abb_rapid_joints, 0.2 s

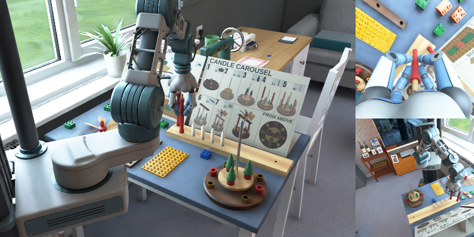R joints -5 -44 29 104 0 48 26, 479 313 126, 0 0 -100, 91 41 0, 23, tips 0 -21 157, 22 0 157, 0 20 158, -21 0 157. Torso joints 580. Base. Camera 13 -764 757, 33 80 -50, 92 -38 0
MoveAbsJ [-5.0,-44.5,28.7,103.9,-0.3,47.5,25.6], vmax, fine, tool0;
g_MoveTo 22.9;
Set_thumb [0.0,-21.5,157.2];
Set_index [21.5,0.0,157.2];
Set_middle [0.0,20.4,157.5];
Set_ring [-20.7,0.0,157.5];
Set_torso [580.2];
Set_base [0.0,0.0,0.0];

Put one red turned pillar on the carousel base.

MoveAbsJ [-4.9,-44.5,28.9,104.0,-0.3,47.0,25.6], vmax, fine, tool0;
g_MoveTo 14.6;
Set_thumb [0.0,-17.4,157.2];
Set_index [17.5,0.0,157.2];
Set_middle [0.0,15.3,157.5];
Set_ring [-15.6,0.0,157.5];
Set_base [0.2,0.0,0.0];
